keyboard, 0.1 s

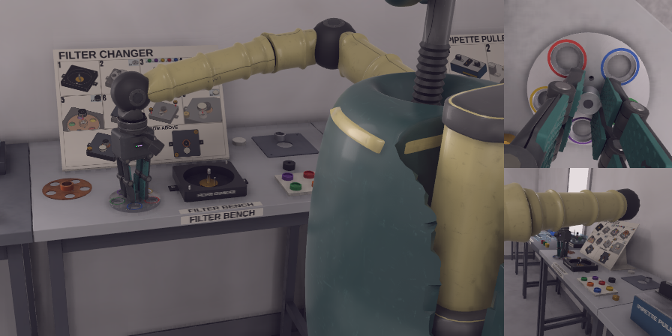R -235 689 1388, 0 100 1, -81 0 -59, 19. Base. Camera 717, 2 41 91, 100 -4 0

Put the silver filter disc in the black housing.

> r4 x9
